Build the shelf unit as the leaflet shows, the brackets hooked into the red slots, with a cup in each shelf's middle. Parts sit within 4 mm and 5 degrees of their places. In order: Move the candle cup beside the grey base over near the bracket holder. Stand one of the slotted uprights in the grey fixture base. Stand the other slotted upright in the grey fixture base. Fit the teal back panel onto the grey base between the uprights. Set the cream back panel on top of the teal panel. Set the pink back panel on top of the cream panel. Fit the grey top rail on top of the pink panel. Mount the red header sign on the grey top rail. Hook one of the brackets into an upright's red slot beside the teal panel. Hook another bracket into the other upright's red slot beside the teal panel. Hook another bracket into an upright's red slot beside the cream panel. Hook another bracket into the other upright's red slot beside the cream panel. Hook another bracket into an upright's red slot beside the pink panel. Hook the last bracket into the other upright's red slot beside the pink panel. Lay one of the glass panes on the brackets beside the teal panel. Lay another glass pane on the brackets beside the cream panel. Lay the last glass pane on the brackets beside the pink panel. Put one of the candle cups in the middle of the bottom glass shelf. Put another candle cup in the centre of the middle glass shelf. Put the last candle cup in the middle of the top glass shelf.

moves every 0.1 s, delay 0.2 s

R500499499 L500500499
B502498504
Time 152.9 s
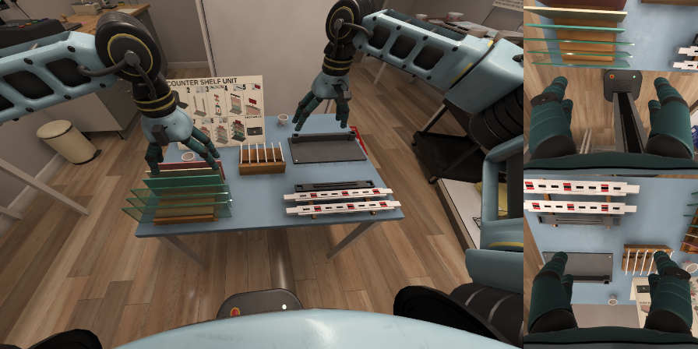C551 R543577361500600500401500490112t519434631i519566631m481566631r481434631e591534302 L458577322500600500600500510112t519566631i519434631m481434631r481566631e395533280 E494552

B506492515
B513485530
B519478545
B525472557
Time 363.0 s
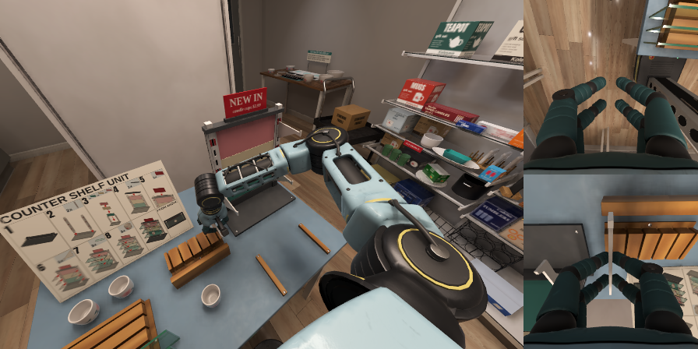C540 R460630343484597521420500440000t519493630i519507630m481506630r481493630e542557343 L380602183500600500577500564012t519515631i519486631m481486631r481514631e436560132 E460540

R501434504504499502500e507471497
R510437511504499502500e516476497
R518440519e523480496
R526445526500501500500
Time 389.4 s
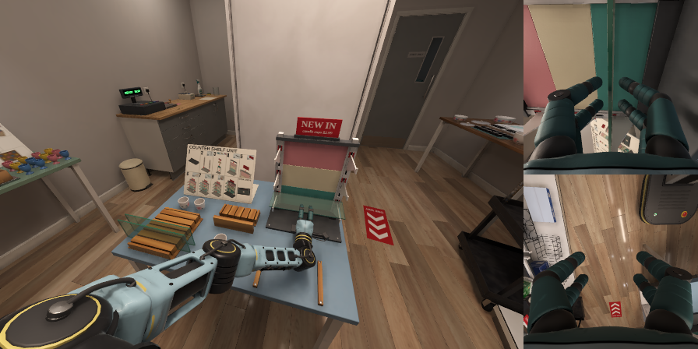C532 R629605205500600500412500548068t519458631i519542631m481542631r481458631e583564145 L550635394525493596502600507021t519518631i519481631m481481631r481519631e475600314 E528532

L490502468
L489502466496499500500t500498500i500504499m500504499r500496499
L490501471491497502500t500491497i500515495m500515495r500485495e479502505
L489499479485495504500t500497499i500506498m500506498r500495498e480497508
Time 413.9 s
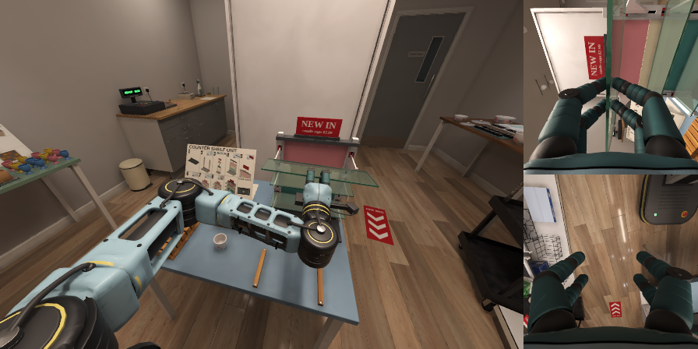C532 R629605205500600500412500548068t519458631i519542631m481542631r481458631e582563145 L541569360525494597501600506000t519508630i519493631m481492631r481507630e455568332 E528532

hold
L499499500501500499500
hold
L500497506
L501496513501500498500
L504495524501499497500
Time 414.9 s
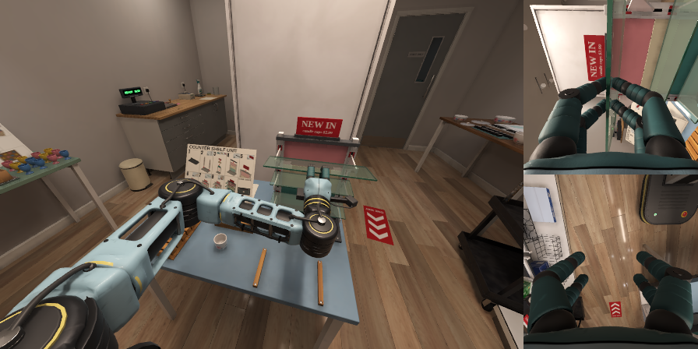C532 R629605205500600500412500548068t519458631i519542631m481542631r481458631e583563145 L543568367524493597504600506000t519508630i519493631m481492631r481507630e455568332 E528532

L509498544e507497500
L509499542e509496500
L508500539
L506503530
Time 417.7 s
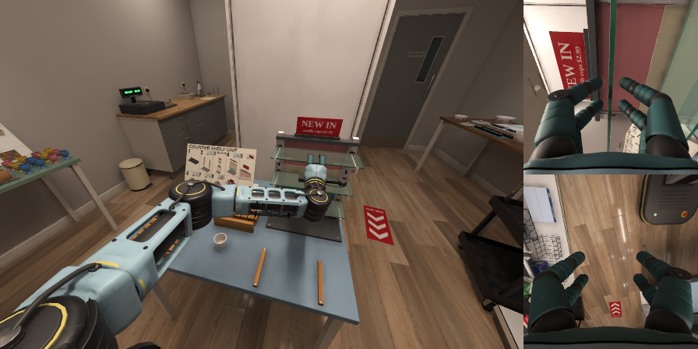C532 R629604205500600500412500548068t519458631i519542631m481542631r481458631e583563145 L550574393524493597504600506021t519519631i519481631m481481631r481519631e461569331 E528532

L492501474
L489501467499500500500t500507500i500494500m500494500r500506500e490499501
L486500465494500501500t500518500i500482500m500482500r500518500
L482497468488500502500t500523500i500477500m500477500r500523500
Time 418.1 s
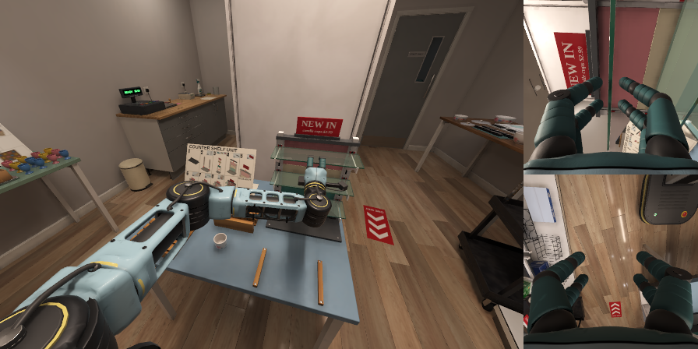C532 R629604205500600500412500548068t519458631i519542631m481542631r481458631e583563145 L548575388525493597504600506021t519519631i519481631m481481631r481519631e459570331 E528532

L479496473482501504500
L477496476479501505500r500511500
L475498478478503506500
L474499479478504506500
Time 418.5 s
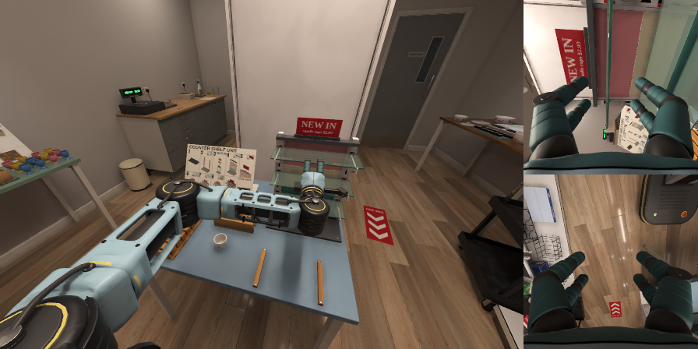C532 R629605205500600500412500548068t519458631i519542631m481542631r481458631e583563145 L543575378525507596501600492064t519541631i519461631m481460632r481540631e454569332 E528532

L472501480478506507500e468487499
L470503480478507507500
L468506481478508506500
L466509481478509506500
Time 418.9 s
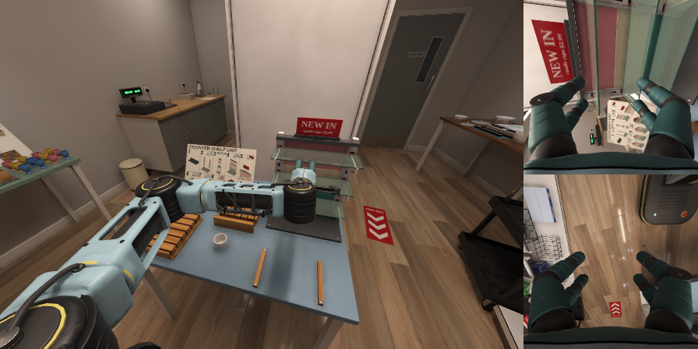C532 R629605205500600500412500548068t519458631i519542631m481542631r481458631e583563145 L535576371529532590493595469068t519543631i519458631m481458631r481542631e445566332 E528532

L464512482478511505500
L463515483478512505500
L462517484479513504500
L461519484479513503500
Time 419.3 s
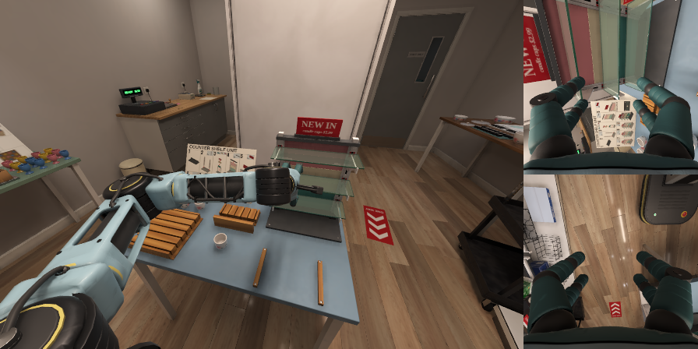C532 R629605205500600500412500548068t519458631i519542631m481542631r481458631e583563145 L524579365535555576482584448068t519543631i519458631m481458631r481542631e432563330 E528532

L460521485480514502500
L460523485480514501500
L460525486480514500500
L461526487481514499500
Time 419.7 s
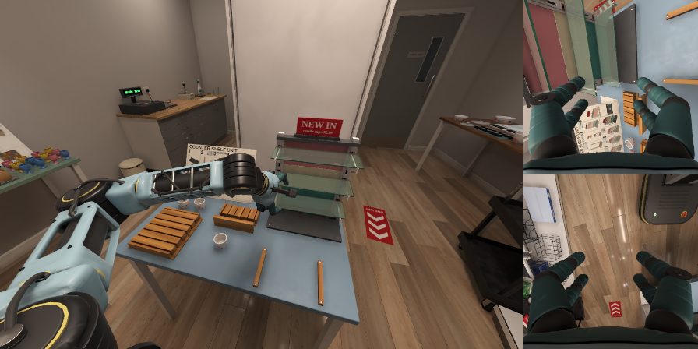C532 R629604205500600500412500548068t519458631i519542631m481542631r481458631e583563145 L512586359542571556470569434068t519543631i519458631m481458631r481542631e416563323 E528532

L466523489483513498500
L472519492486510498500
L482512495491506498500
hold
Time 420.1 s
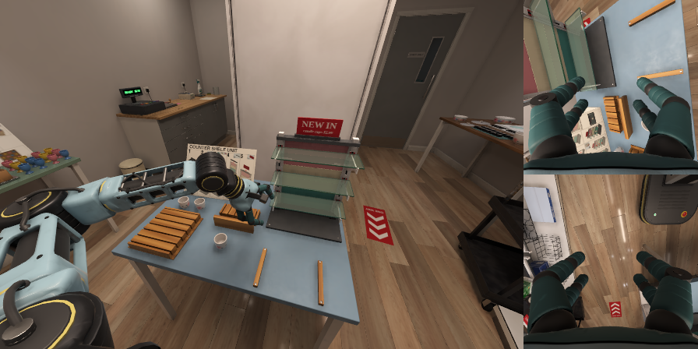C532 R629604205500600500412500548068t519458631i519542631m481542631r481458631e583563145 L500595355550580533460555427068t519543631i519458631m481458631r481542631e403561313 E528532

hold
hold
hold
hold
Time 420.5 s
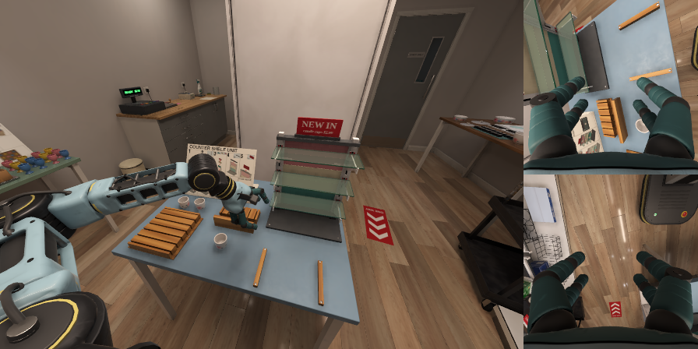C532 R629604205500600500412500548068t519458631i519542631m481542631r481458631e583563145 L497597354552581527458551425068t519543631i519458631m481458631r481542631e399561309 E528532

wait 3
L499500499 B501502500
B503507500
L498500500 B507514499
B511522499
B515530499
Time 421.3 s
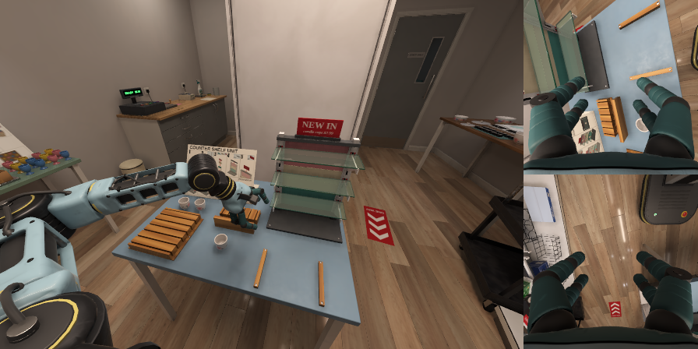C532 R629605206500600500412500548068t519458631i519542631m481542631r481458631e583563146 L497597354552581527457552426068t519543631i519458631m481458631r481542631e399561309 E528532

B518537499
B521544498
B523549498
B525554498
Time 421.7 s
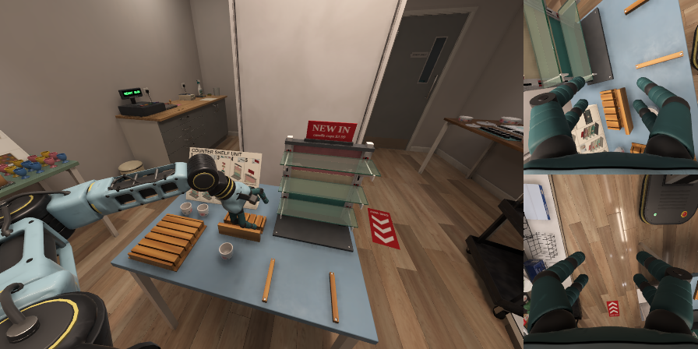C532 R629604206500600500412500548068t519458631i519542631m481542631r481458631e584563144 L497597354552581527458551425068t519543631i519458631m481458631r481542631e400561307 E528532

B528557498
B530561498
B531563498
B531565498
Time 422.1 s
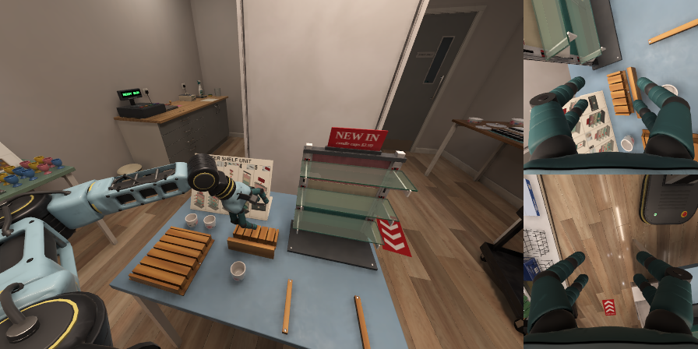C532 R629604206500600500412500548068t519458631i519542631m481542631r481458631e585563143 L497597354552581527458552425068t519543631i519458631m481458631r481542631e401561306 E528532

B531565497
B531565497
B531563498
B529561498
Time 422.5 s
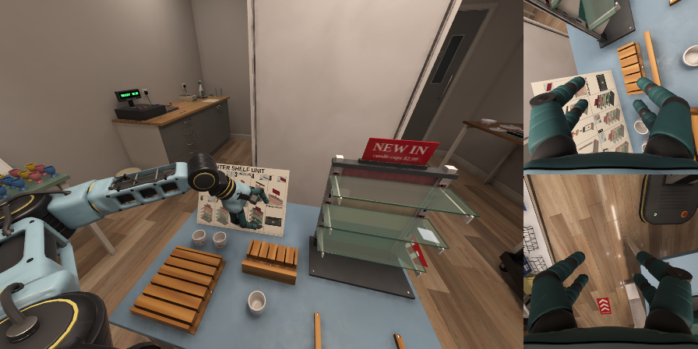C532 R629604205500600500412500548068t519458631i519542631m481542631r481458631e586563142 L497597354552581526458551425068t519543631i519458631m481458631r481542631e401561305 E528532

B528558498
B526554498
B523548498
B520542498
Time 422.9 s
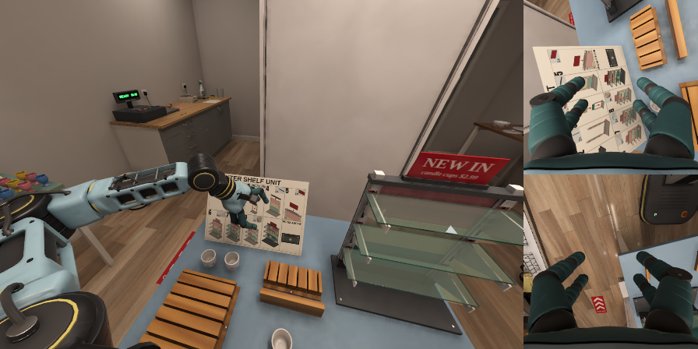C532 R629604205500600500412500548068t519458631i519542631m481542631r481458631e585563142 L497597354552581526458551425068t519543631i519458631m481458631r481542631e401561306 E528532

B518536499
B514530499
B510522499
B507514499
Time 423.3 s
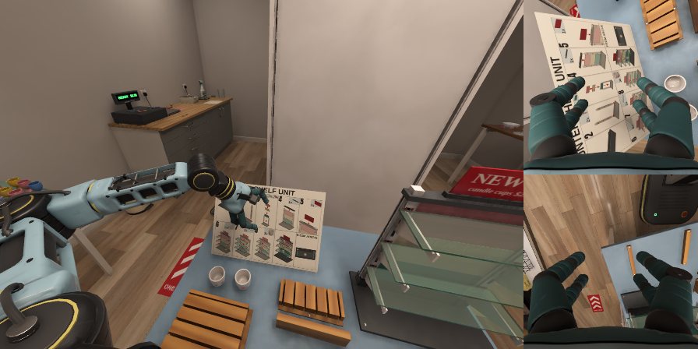C532 R629604205500600500412500548068t519458631i519542631m481542631r481458631e585563143 L497597354552581526458551425068t519543631i519458631m481458631r481542631e400561307 E528532

B504507500
hold
hold
hold
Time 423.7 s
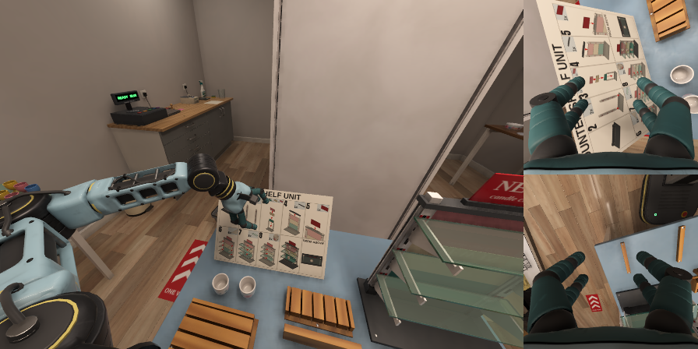C532 R629604205500600500412500548068t519458631i519542631m481542631r481458631e584563145 L497597354552581526458551425068t519543631i519458631m481458631r481542631e399561308 E528532

hold
hold
E495502
E474508
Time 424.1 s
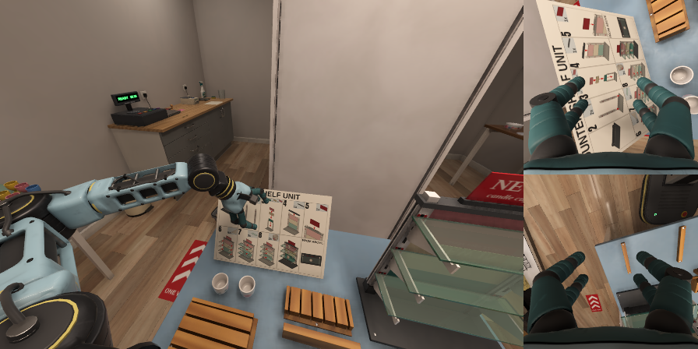C532 R629604205500600500412500548068t519458631i519542631m481542631r481458631e583563145 L497597354552581527458551425068t519543631i519458631m481458631r481542631e399561309 E528532

E442517
E409527
E387534
E383535
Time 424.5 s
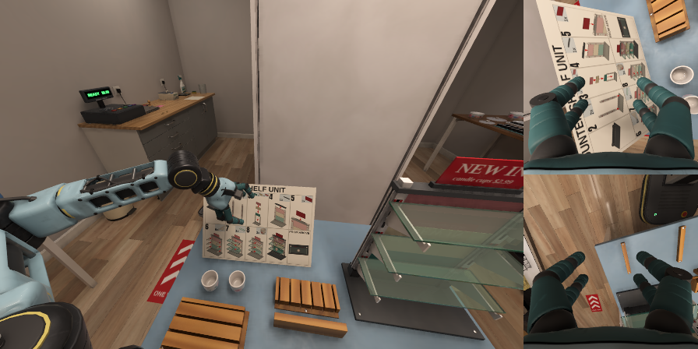C534 R631604223500600500406500535068t519458631i519542631m481542631r481458631e594563158 L481597353548581533468551420068t519543631i519458631m481458631r481542631e389560295 E520534

E397531
E427522
hold
hold
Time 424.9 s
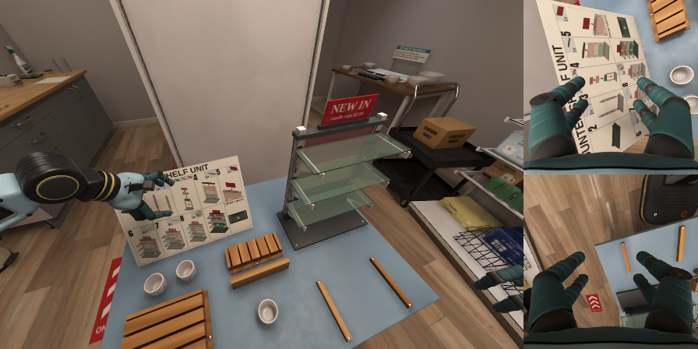C542 R621601284500600500401500489068t519458631i519542631m481542631r481458631e618560209 L428594332528581551507551415068t519543631i519458631m481458631r481542631e373557238 E493542

hold
hold
hold
hold
L499500498
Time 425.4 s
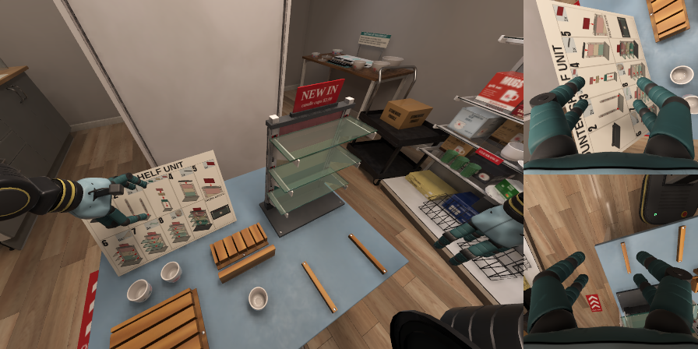C544 R616601296500600500402500480068t519458631i519542631m481542631r481458631e620560220 L419594324523581554516551416068t519543631i519458631m481458631r481542631e373557227 E488544

L496505493498502497500
L491511487496505494500
L486520480493508490500
L482527474491511487500
L479532471490512485500
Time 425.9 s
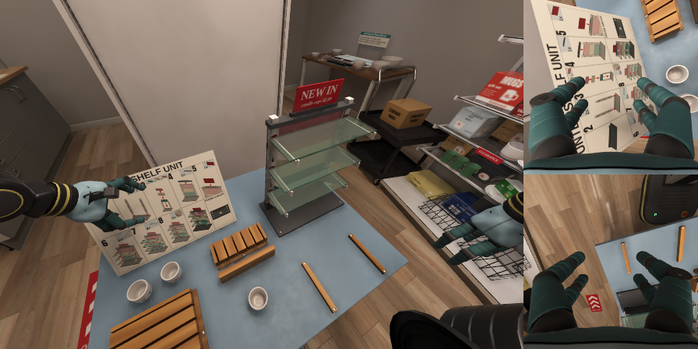C544 R616601296500600500402500480068t519458631i519542631m481542631r481458631e620560220 L418596322527582551515548414068t519543631i519458631m481458631r481542631e373557224 E488544

L479534470491512484500
L479535471491512483500
L480537472491511482500
L481538473490511482500
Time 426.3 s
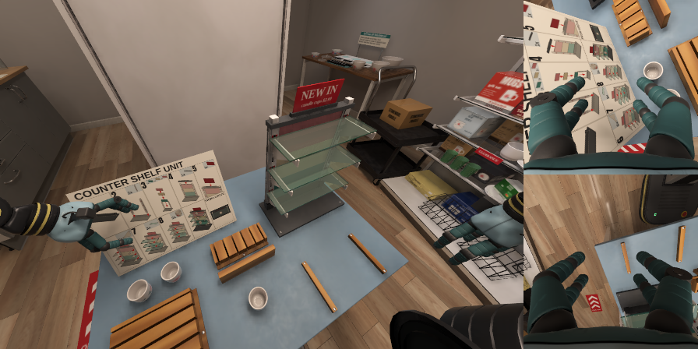C544 R616601296500600500402500480068t519458631i519542631m481542631r481458631e620560220 L412606313547580537510537407068t519543631i519458631m481458631r481542631e374555218 E488544

L481539474490510482500
L482539475490510482500
L482540476490509481500
L483540476490508481500
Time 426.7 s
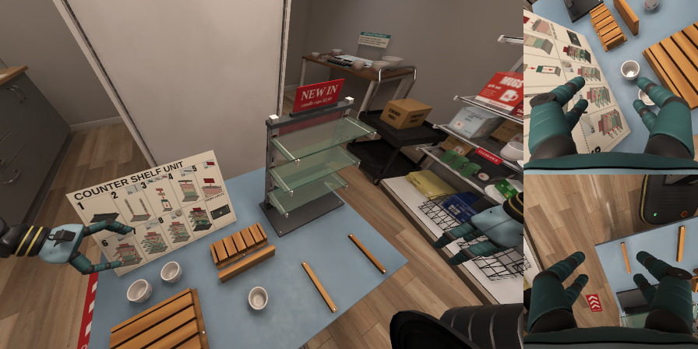C544 R616601296500600500402500480068t519458631i519542631m481542631r481458631e620560220 L406619304566572521505524403068t519543631i519458631m481458631r481542631e374557218 E488544

L483541477490507481500
L484542478489507481500
L484542478489506482500
L487537481490505484500
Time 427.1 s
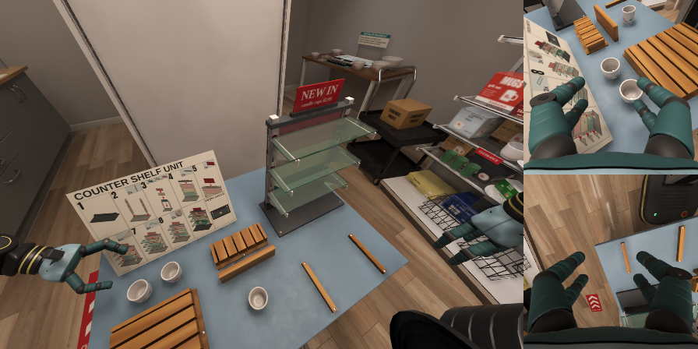C544 R616601296500600500402500480068t519458631i519542631m481542631r481458631e620560220 L400632296582556507500512401068t519543631i519458631m481458631r481542631e374564226 E488544

L490530484492503488500
L494519490495502493500
hold
hold
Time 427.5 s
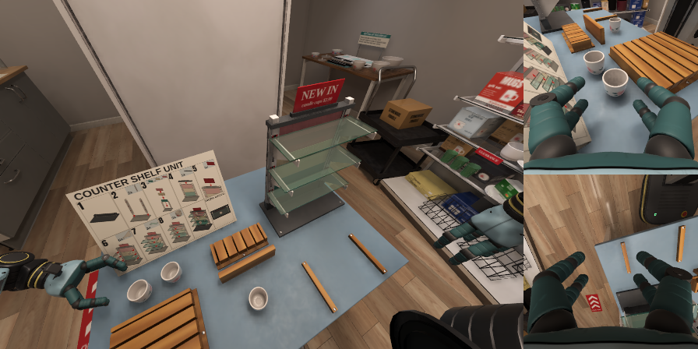C544 R616601296500600500402500480068t519458631i519542631m481542631r481458631e620560220 L396643290591541497496502400068t519543631i519458631m481458631r481542631e377576237 E488544

hold
hold
L506503498
L512507497
L520512496499501500500e500499497
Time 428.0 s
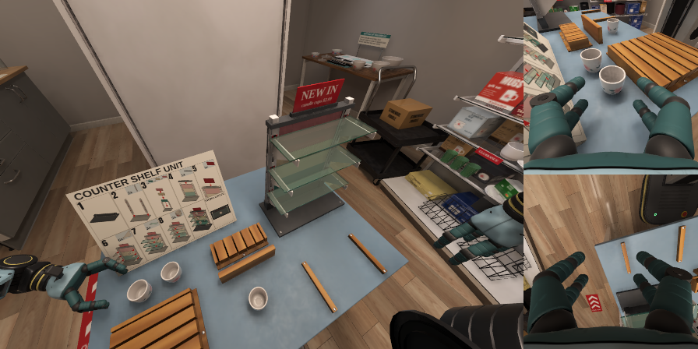C544 R616601296500600500402500480068t519458631i519542631m481542631r481458631e620560220 L395645289592539496495501400068t519543631i519458631m481458631r481542631e379578239 E488544

L525515497e500500499
L528516497
L528516497
L525514497
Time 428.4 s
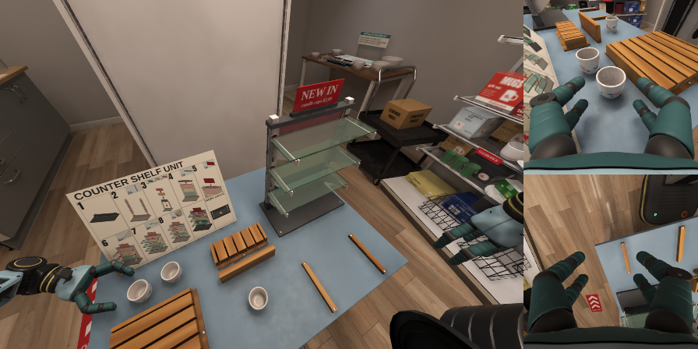C544 R616601296500600500402500480068t519458631i519542631m481542631r481458631e620560220 L400648288592539495495500400068t519543631i519458631m481458631r481542631e379578239 E488544

L520511498
L512506499
L506503499
hold
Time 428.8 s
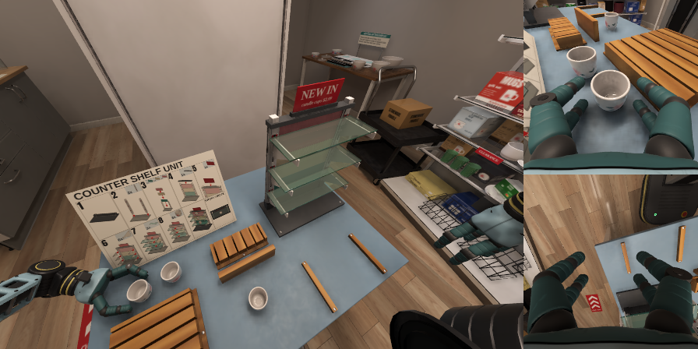C544 R616600296500600500402500480068t519458631i519542631m481542631r481458631e620560220 L409653288592539495494500400068t519543631i519458631m481458631r481542631e379579238 E488544

Lt500494500i500505500m500505500r500495500
hold
Li500505500r500495500
Lt500495500i500505500m500505500r500495500
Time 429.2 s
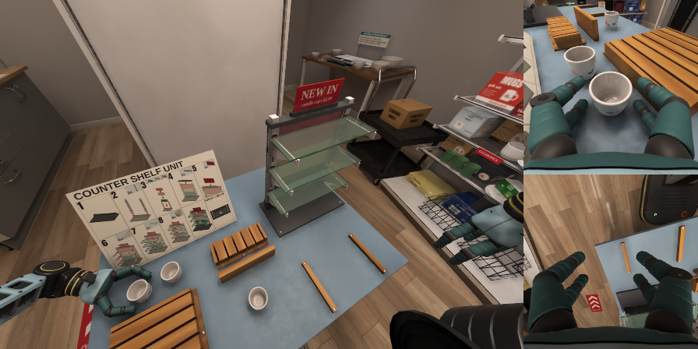C544 R616600296500600500402500480068t519458631i519542631m481542631r481458631e620560220 L410654287592539495494500400067t519542631i519458631m481458631r481542631e379580238 E488544

Lt500495500i500505500m500505500r500495500
Lt500495500i500505500m500505500r500495500
Lt500495500i500505500m500505500r500495500
Lt500495500i500505500m500505500r500495500
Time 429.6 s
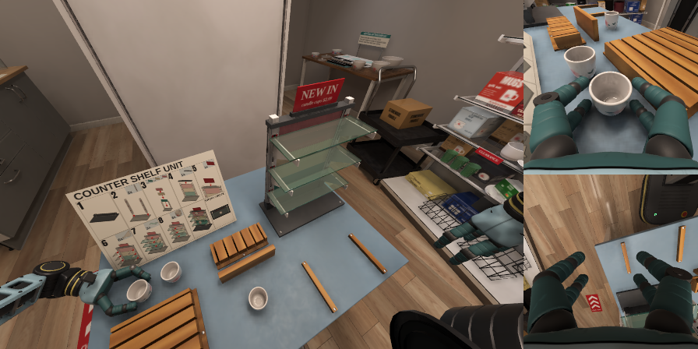C544 R616600296500600500402500480068t519458631i519542631m481542631r481458631e620560220 L410654287592539495494500400054t519535631i519464631m481464631r481536631e379580238 E488544

Lt500495500i500505500m500505500r500495500
Lt500501500i500501500m500505500r500495500
Li500499500m500502500r500495500
Lm500500499r500495500
